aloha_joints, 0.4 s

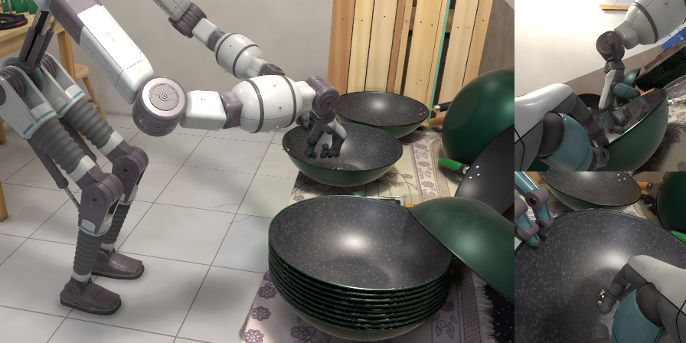R joints 75 17 -56 72 56 -67 0, 767 37 612, -31 -2 -95, 70 67 -24, 7, tips 24 38 133, 26 77 135, 9 54 93. L joints 42 51 -41 97 -22 13 66, 699 195 656, 49 -46 -74, -54 51 -67, 0, tips 22 -54 151, 30 -71 153, 6 -72 154. Torso joints 393. Base. Camera 923 -1478 1347, -20 87 -46, 97 23 2
[0.735, 0.885, -0.714, 1.685, -0.380, 0.226, 1.156, 0.00, 0.022, -0.054, 0.151, 0.030, -0.071, 0.153, 0.006, -0.072, 0.154, 1.307, 0.304, -0.980, 1.257, 0.973, -1.163, 0.007, 0.06, 0.024, 0.038, 0.133, 0.026, 0.077, 0.135, 0.009, 0.054, 0.093, 0.393, 0.000, 0.000, 0.000]

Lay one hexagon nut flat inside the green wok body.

[0.734, 0.884, -0.712, 1.685, -0.381, 0.227, 1.155, 0.00, 0.024, -0.069, 0.145, 0.030, -0.055, 0.146, 0.006, -0.067, 0.151, 1.235, 0.312, -0.926, 1.297, 0.794, -1.036, 0.291, 0.06, 0.024, 0.038, 0.133, 0.027, 0.078, 0.135, 0.009, 0.054, 0.093, 0.393, 0.000, 0.000, 0.000]
